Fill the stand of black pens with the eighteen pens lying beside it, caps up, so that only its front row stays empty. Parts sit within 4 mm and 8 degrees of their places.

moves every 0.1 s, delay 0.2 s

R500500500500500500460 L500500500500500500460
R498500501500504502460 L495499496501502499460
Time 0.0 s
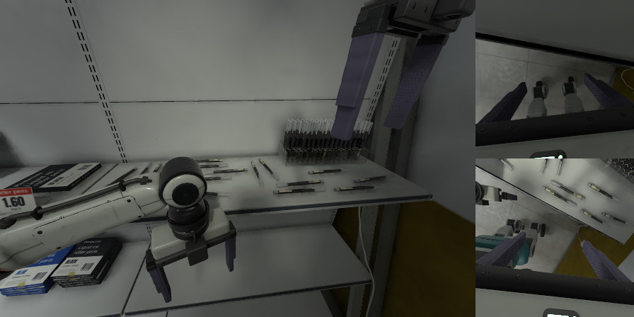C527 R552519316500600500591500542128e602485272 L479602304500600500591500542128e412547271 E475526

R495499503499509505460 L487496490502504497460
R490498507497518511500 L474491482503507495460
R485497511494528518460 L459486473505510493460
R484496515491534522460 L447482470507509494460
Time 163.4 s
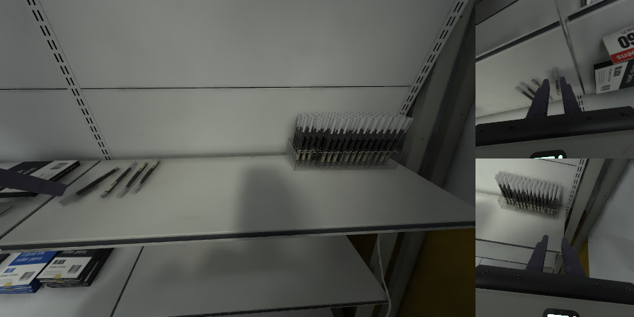C531 R617516293494567574600500509030e634536207 L405557317513582556402501521024e362549232 E513531

hold
L499507499
L499515499
L499517499500499500500
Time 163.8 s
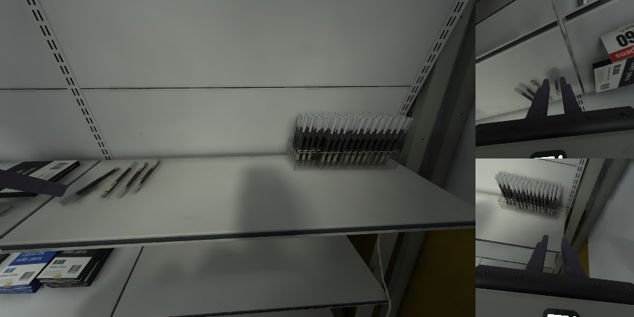C531 R617516293494567574600500509030e634536207 L405558317512582556402500521024e363549231 E513531

L500514500
L500510500
L500506500
L500503500
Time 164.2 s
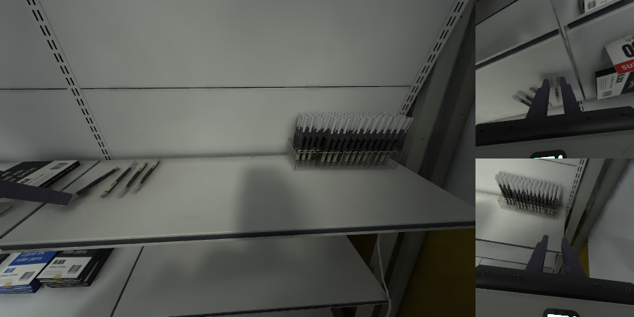C531 R617516293494567574600500509030e634536207 L404564317511582556402500520024e363551226 E513531

hold
hold
L500500500500500500476
hold
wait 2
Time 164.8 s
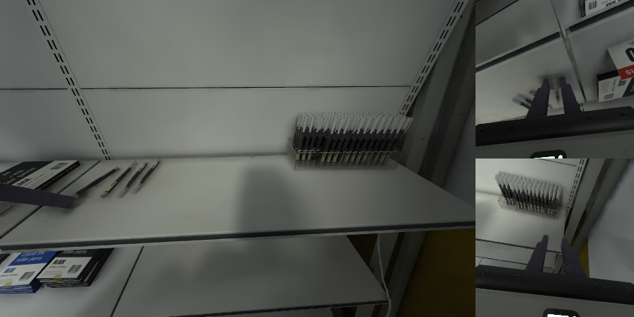C531 R617516293494567574600500509030e634536207 L404566317511582556402500520024e364551225 E513531

hold
hold
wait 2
L500490500499499498500
L503478500499498495500e497497519
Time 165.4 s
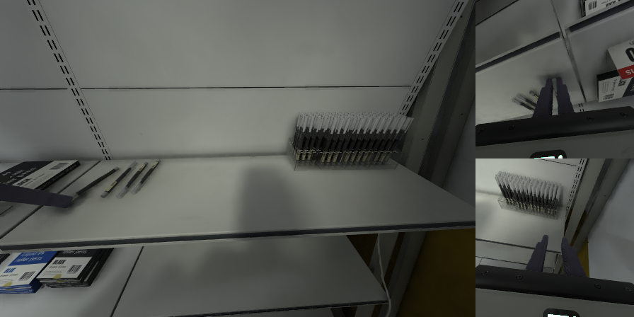C531 R617516293494567574600500509030e634536207 L404566317511582556402500520010e364551225 E513531

Re499499497 L515468501496493486500
L528461503494489476500
L541460504492487473500
L551462505491487473500
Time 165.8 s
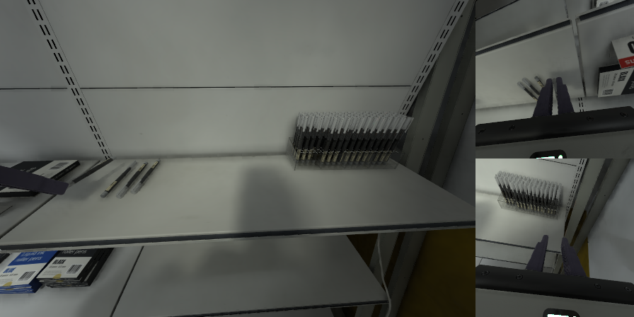C531 R617516293494567574600500509030e634535206 L409555317520582554402516512010e362549232 E513531

L558466507491488474500
L560468507491488475500
L562470507490488476500
L564472507490489477500
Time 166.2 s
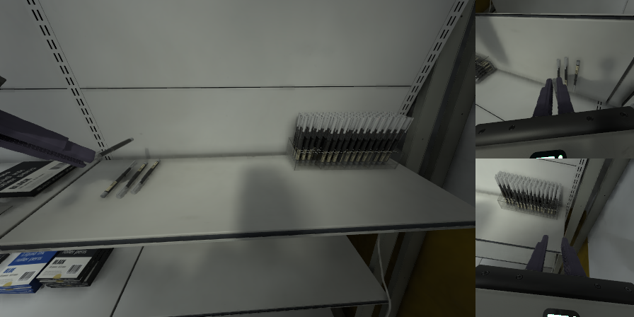C531 R617516293494567574600500509030e634535206 L431539319542577549416553489010e362542251 E513531

L565475508490489478500
L565477508489489479500e520482540
L566478507489489479500
L566480508489489479500
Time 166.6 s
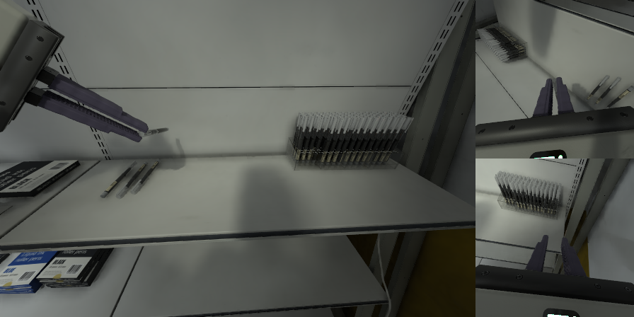C531 R617516293494567574600500508030e634535206 L460527323557568546441573466010e369535272 E513531

L566483509488489480500
L565484509487488480500e533482532
L565486509487487480500e535482529
L565487510487486479500e538483527
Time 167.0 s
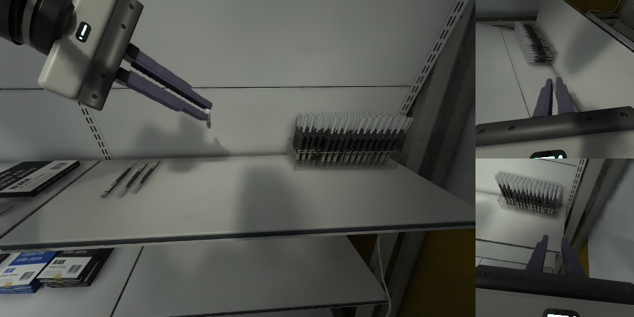C531 R617516293494567574600500508030e634535206 L489519326568558545471578444010e382527290 E513531

L564490511485486478500
L562493512484485478500
L558497514483482478500
L554500514482480477500
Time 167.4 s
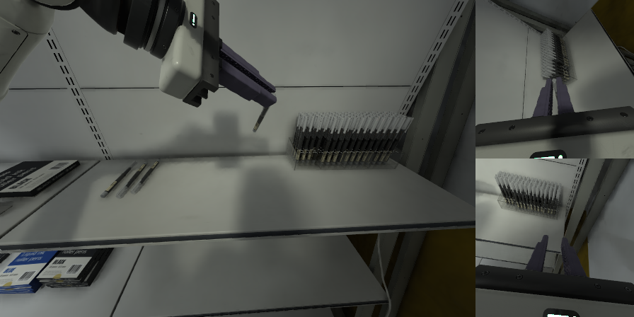C531 R617516293494567574600500509030e634535206 L517514330574546548507566425010e399519302 E513531

L548503516480478476500
L540506518479476476500
L529508520479473476500
L519510521479470476500
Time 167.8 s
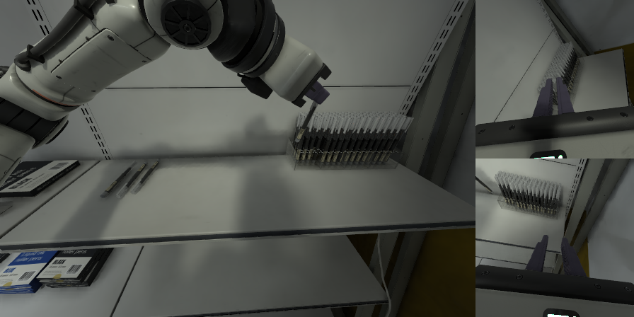C531 R617516293494567574600500508030e634535206 L541514336572537559549532419010e421516311 E513531

L510510519481471479500e539500502
L503508516484475483500e531498499
L499506512489482488500
L498504507494489493500
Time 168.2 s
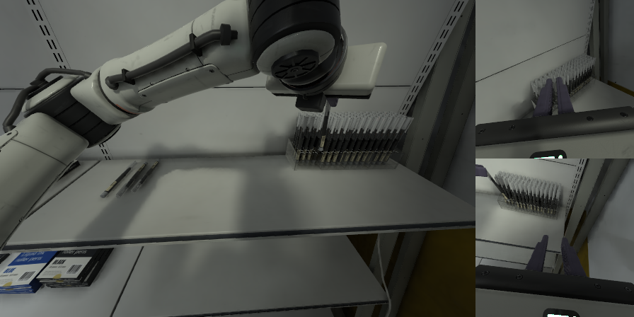C531 R617516293494567574600500509030e634535206 L548519344555536575582489445010e440517314 E513531

L498502504498494497500
hold
hold
hold
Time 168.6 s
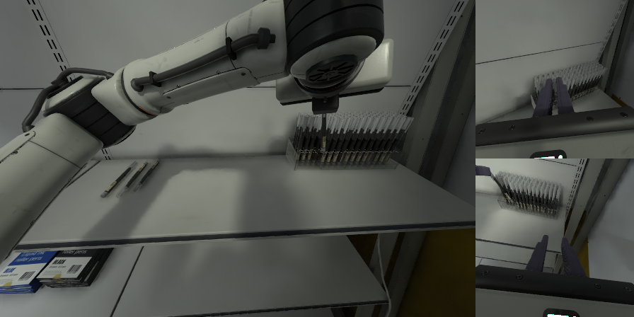C531 R617516293494567574600500509030e634535206 L548520347547537580588477459010e447517313 E513531

L501501509499501501500
L502504517
L501506513
L500505504
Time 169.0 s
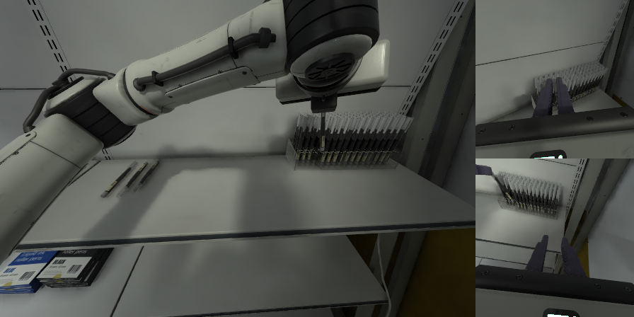C531 R617516293494567574600500509030e634535206 L548520350547538579588478459010e447517313 E513531

L498503499
hold
L500501500499500503500
L504500501498500506500
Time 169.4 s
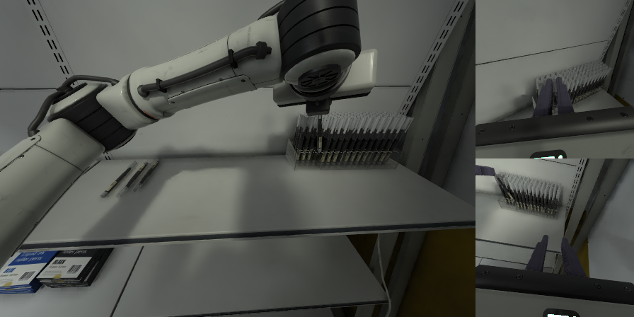C531 R617516293494567574600500509030e634535206 L548522351547538579588477458010e446519314 E513531

L511500504497500511500
L517501506495500516500
L519505505495499516500
L516509503497500513500
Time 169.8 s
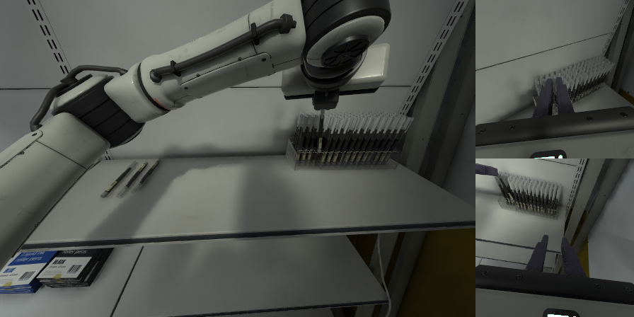C531 R617516293494567574600500509030e634535206 L551523353542547577590487459010e451516313 E513531

L509512501499500508500
L502514500
L499513500e496504503
L499511500e495503503
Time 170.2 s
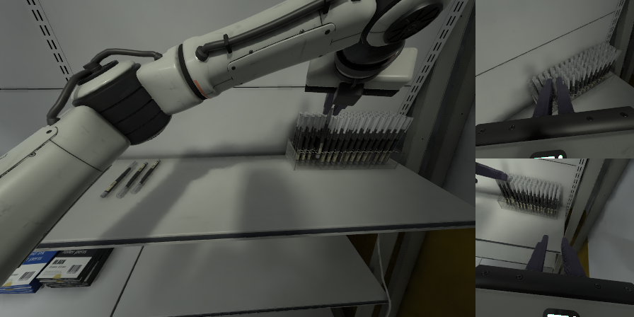C531 R617516293494567574600500509030e634535206 L557527354533557575592500460010e464512308 E513531

L500506500e497501501
Le499501500
hold
hold
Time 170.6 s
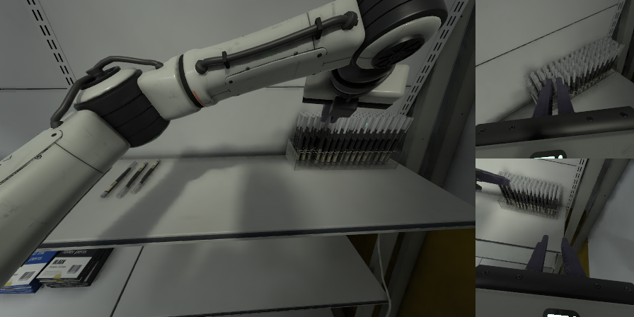C531 R617516293494567574600500509030e634535206 L557531354533557575592500460010e462514309 E513531

hold
L500500499500500500510
L500500499500500500507
L500500500
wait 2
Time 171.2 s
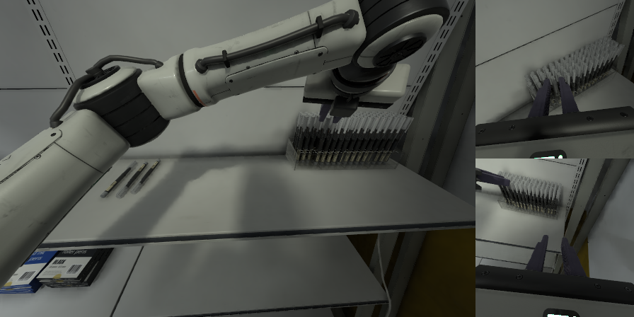C531 R617516293494567574600500509030e634535206 L557531354533557575592500460020e463514309 E513531

hold
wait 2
L497494492
L492488484501502502500
L482487480506511509500
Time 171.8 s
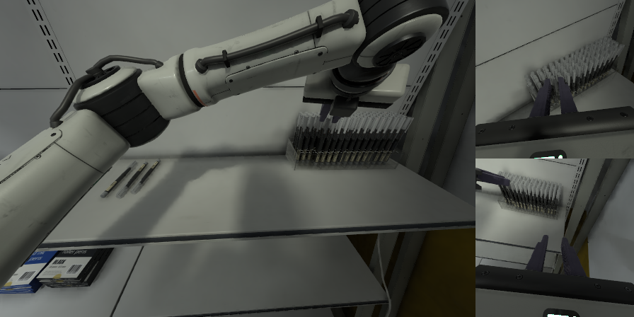C531 R617516293494567574600500509030e634535206 L557531354533557575592500460017e463514309 E513531

L474491481510520518507
L465499486512525524500
L460506491513527527500
L457511494512527528500
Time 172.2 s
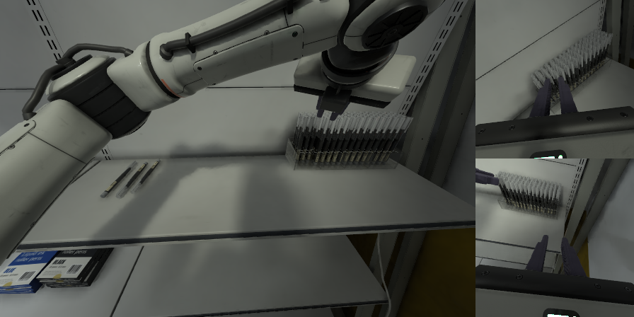C531 R617516293494567574600500509030e634535206 L550526346538555575583516446017e454511310 E513531

L454514495510526528500e447503499
L452516495508525528500e449503495
L449517495508524529500
L448517494506524529500
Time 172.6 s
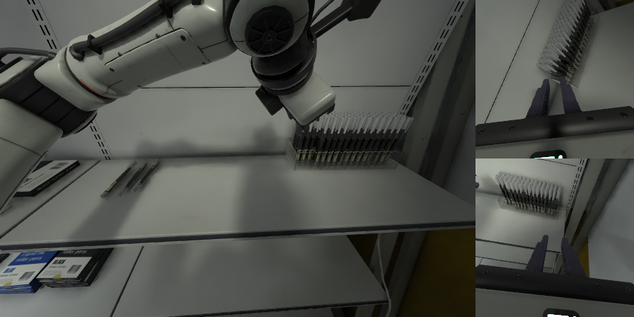C531 R617516293493567574600500509030e634535206 L531530342544558568542554427024e431512311 E513531

L447518494505523529500
L445519493504522528500
L442519493502521528500
L440518492500520528500
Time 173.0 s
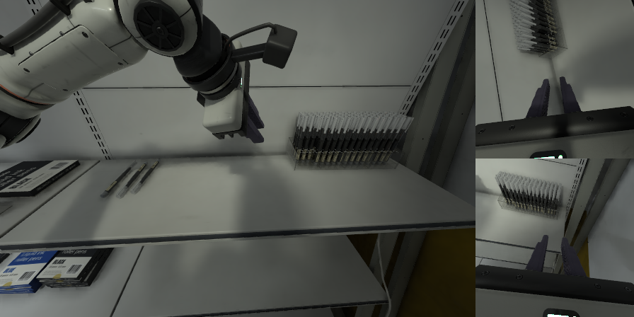C531 R617516293494567574600500509030e634535206 L509537340540570560487569429024e411515307 E513531

L440518490499520527500e469506482
L439518488497520526500
L438517486495519525500
L437517485493519523500
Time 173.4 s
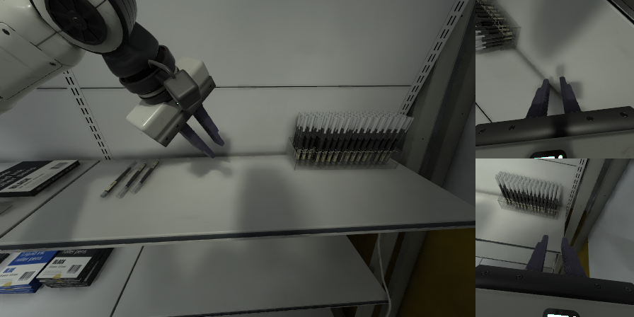C531 R617516293493567574600500509030e634535206 L483545336526582551440555442024e396519300 E513531

L437517483491519521500
L437516480489520519500
L440514478487521517500
L450512479486519512500e482510479
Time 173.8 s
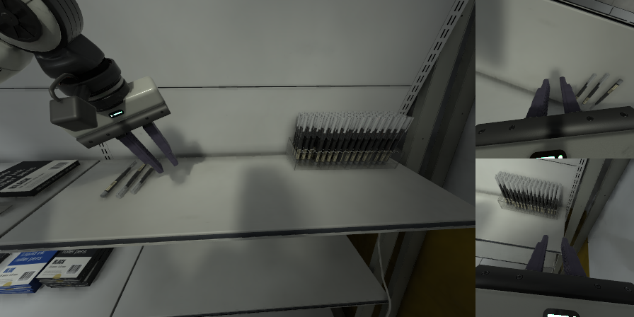C531 R617516293494567574600500509030e634535206 L456552329510592537411525461024e383525291 E513531

L462511482486516508500e486504481
L476508488489512505500e492499487
L488505494493508503500e497498494
L495503497496504501500e500497498
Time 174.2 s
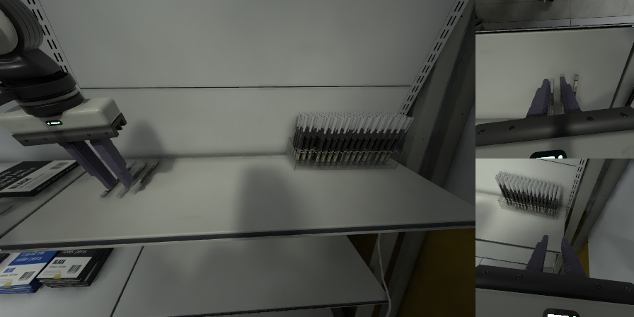C531 R617516293494567574600500509030e634535206 L434558320501598517401503487024e375529281 E513531

Le500500500
L500500500
hold
L501501501
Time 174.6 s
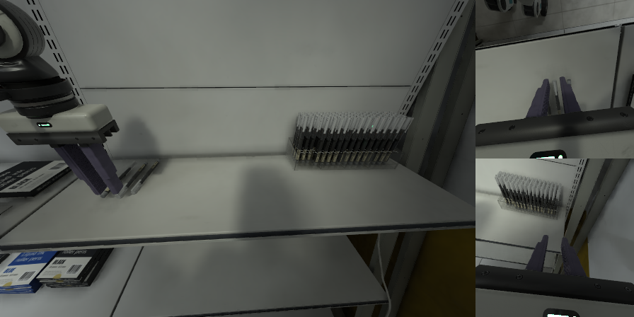C531 R617516293494567574600500509030e634535206 L431559319500599510400500495024e374529280 E513531

L501507501
L501514501500500501500
L500516501
L500514500
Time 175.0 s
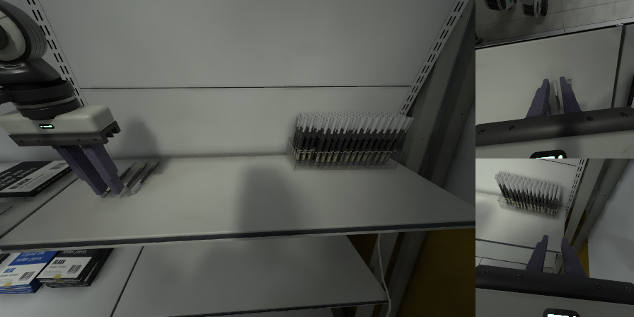C531 R617516293494567574600500509030e634535206 L431561319500599510400500494024e373530280 E513531

L500510500
L500506500
hold
hold
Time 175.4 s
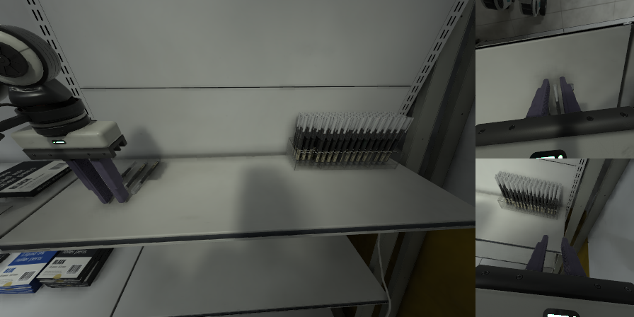C531 R617516293494567574600500509030e634535206 L431567319499599510400499494024e373532279 E513531

L500501500500500500476
hold
hold
hold
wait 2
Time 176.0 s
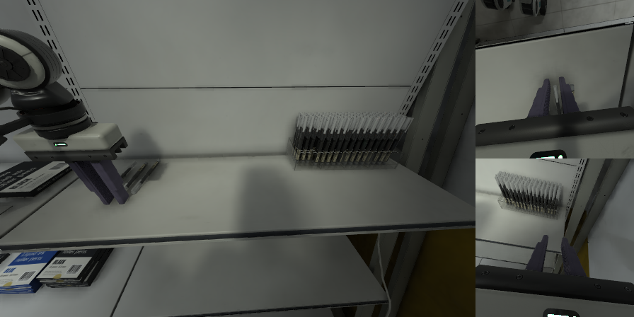C531 R617516293494567574600500509030e634535206 L431567319499599510400500494011e372532279 E513531

hold
hold
hold
L500494500
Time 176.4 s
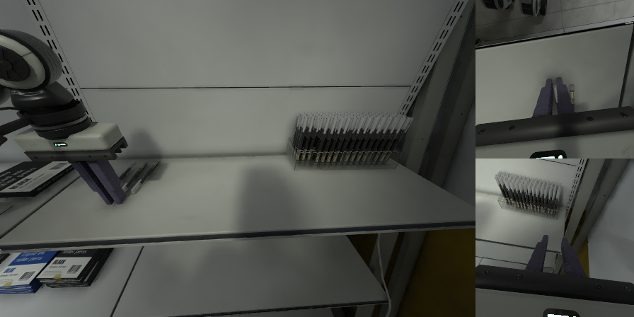C531 R617516293494567574600500509030e634535206 L431567319499599510400500494010e372532279 E513531

L501487501501498499500
L506484504508488492500
L513484508515478484500
L525479512517474477500
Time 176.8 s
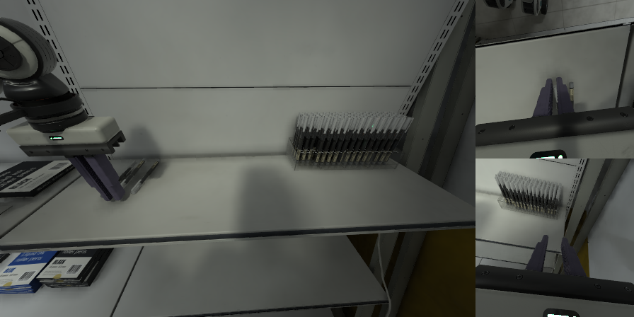C531 R617516293494567574600500509030e634535206 L432564319501599512400502491010e373531279 E513531

L537475515516475473500
L547472517512478472500
L554471517509482472500e503493505
L559470517506485472500e508488512
